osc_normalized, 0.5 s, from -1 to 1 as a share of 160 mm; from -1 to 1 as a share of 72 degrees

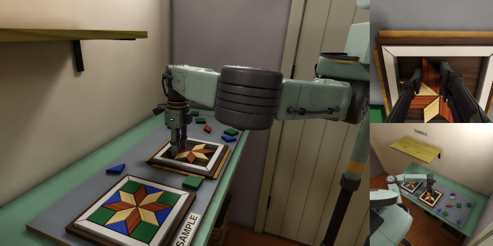R 660 35 795, 0 0 -100, 1 -100 0, 30. Base. Camera 371 670 1164, 36 -86 -37, -92 -39 2

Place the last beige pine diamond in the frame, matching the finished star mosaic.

[0.000, 0.000, 0.000, -0.001, 0.002, 0.000, 0.25, 0.000, 0.000, 0.000]
